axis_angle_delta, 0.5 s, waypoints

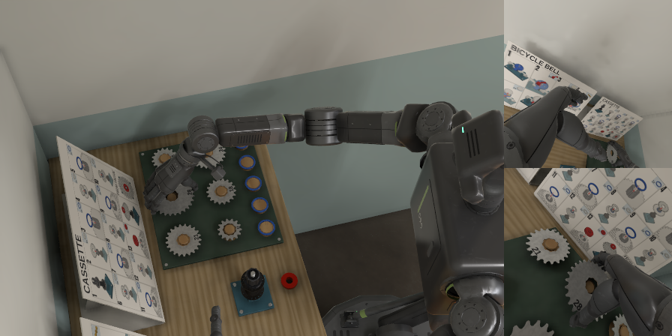R 627 -273 34, -1 -1 -100, 85 53 -2, 96, tips 15 -10 123, 22 116 117, 3 115 120, -13 113 118, -28 110 98. L 554 217 415, 34 -88 -34, -80 -46 39, 96, tips 15 12 123, 21 -106 124, 4 -106 125, -13 -107 122, -28 -104 102. Base. Camera 468 662 1703, -2 -52 -85, -100 2 1

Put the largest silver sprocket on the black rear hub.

right position: -3.4 4.4 5.4; gripper: 9.5; thumb: -0.2 1.6 0.3; index: -0.1 -0.5 0.2; middle: 0.0 -0.6 0.1; ring: 0.1 -0.4 0.2; little: 0.0 0.0 0.0
left position: 0.0 0.0 0.0; rotation: 0.78 -0.62 0.07 0.1
base: 0.0 0.0 0.0
